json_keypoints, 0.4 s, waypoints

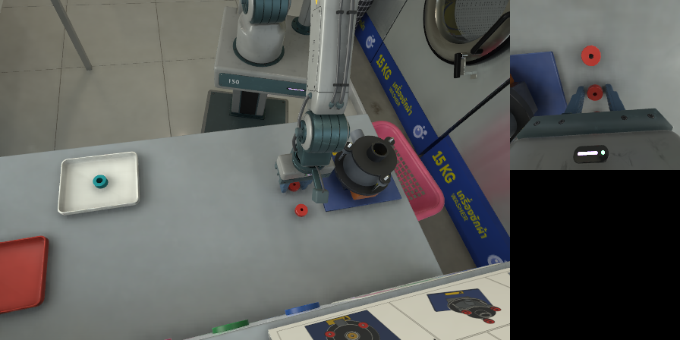R 543 107 834, 0 0 -100, 27 -96 0, 40. Camera 844 -38 1463, -46 7 -88, -6 99 11
{"arm": {"points": [543.2, 106.9, 953.9, 535.0, 136.0, 833.9, 551.3, 78.5, 833.8]}}

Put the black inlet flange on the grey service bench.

{"arm": {"points": [538.8, 121.9, 1055.3, 531.1, 151.0, 935.4, 547.2, 93.5, 935.3]}}
